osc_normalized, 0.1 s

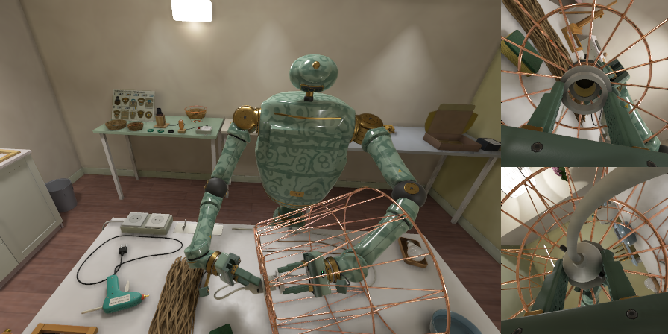R 572 -128 165, 35 94 -1, -25 9 -96, 38. L 555 -50 175, 28 -95 -16, -59 -30 75, 47. Base. Camera 988 -114 794, -86 -9 -51, -13 99 3

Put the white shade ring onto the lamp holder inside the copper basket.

[0.000, 0.000, 0.000, 0.000, 0.000, 0.000, 1.00, 0.006, -0.013, -0.001, 0.000, 0.001, -0.007, 0.20, 0.000, 0.000, 0.000]
